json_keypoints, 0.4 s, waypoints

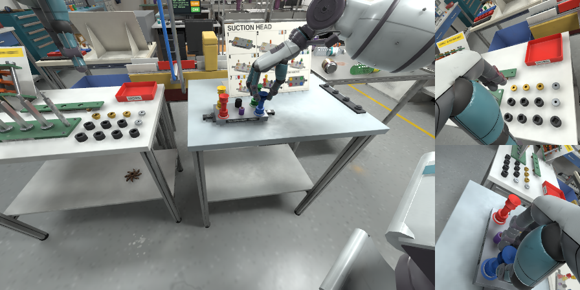R 550 -503 106, 1 0 -100, 69 73 0, 20, tips 21 36 153, 34 76 154, 8 76 154. L 767 -44 265, 0 0 -100, -100 0 0, 119, tips 22 14 152, 30 -130 154, 6 -130 154. Base. Camera 238 -50 380, 55 -44 -71, -62 -78 0
{"right": {"points": [549.2, -502.9, 225.9, 536.4, -517.7, 105.8, 563.7, -488.8, 105.9], "thumb": [21.3, 35.8, 152.9], "index": [34.5, 75.5, 153.7], "middle": [8.1, 76.3, 153.8]}, "left": {"points": [767.2, -44.0, 385.2, 697.8, -44.1, 265.1, 836.8, -44.2, 265.2], "thumb": [21.5, 13.5, 151.9], "index": [29.9, -129.7, 153.6], "middle": [5.8, -130.2, 154.5]}, "base": [0.0, 0.0, 0.000]}

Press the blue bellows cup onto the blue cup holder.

{"right": {"points": [549.4, -503.0, 229.9, 541.0, -512.0, 109.9, 558.0, -494.0, 109.9], "thumb": [23.3, 55.4, 147.5], "index": [33.0, 67.6, 151.7], "middle": [8.0, 66.6, 150.6]}, "left": {"points": [768.1, -45.1, 384.9, 698.5, -45.1, 265.0, 837.5, -45.2, 264.9]}}
